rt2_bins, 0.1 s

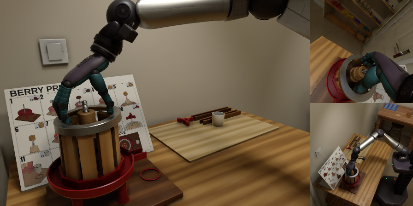R 612 282 237, -3 -2 -100, 38 92 -3, 82, tips 9 -7 123, 21 93 125, 4 88 125, -12 92 123, -27 90 109. Base. Camera 187 526 402, 64 -71 -29, -75 -66 -3

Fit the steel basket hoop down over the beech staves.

0 128 128 135 128 128 128 0 128 128 128 128 128 128 128 128 128 128 128 128 128 128 128 128 128 128
